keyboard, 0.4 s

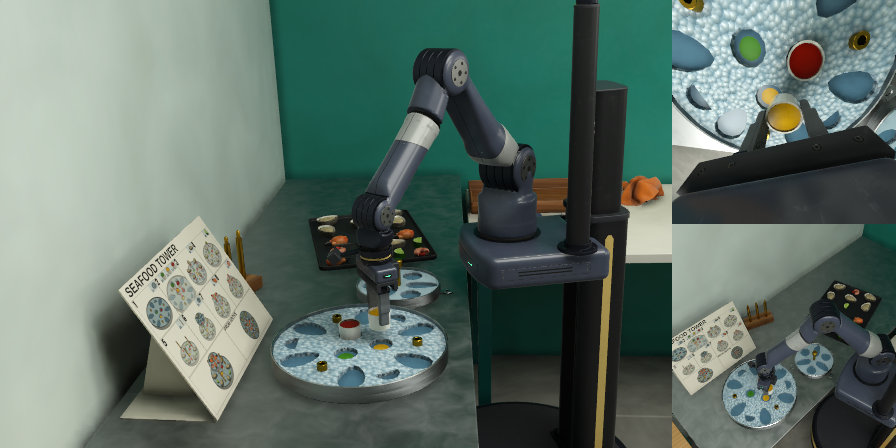R 45 674 1408, 0 100 0, -34 0 94, 46. Base. Camera 761, -2 32 95, 100 7 0

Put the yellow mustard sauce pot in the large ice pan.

> d1 f4 s20 e1 x5
